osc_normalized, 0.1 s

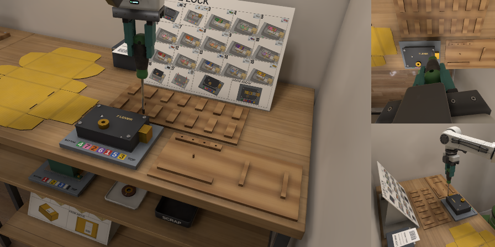R 700 43 1089, 0 0 -100, 24 -97 0, 31. Base. Camera 155 -299 1368, 74 31 -60, 41 -91 4

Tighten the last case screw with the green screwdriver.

[0.005, 0.004, -0.001, -0.002, -0.002, 0.327, 0.54, 0.000, 0.000, 0.000]
